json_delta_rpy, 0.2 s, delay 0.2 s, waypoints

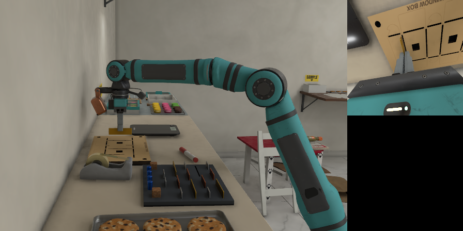R 596 -616 68, 0 0 -100, 30 95 1, 2. Base. Camera 999 682 404, -43 -88 -20, -90 43 3

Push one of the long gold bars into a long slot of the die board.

{"arm": {"position": {"x": 0.0, "y": 0.0, "z": -20.0}, "rotation": {"roll": 0.1, "pitch": 0.0, "yaw": 0.1}, "grip": 0.00}, "base": {"forward": 0.1, "left": 0.1, "turn_left": 0.0}}
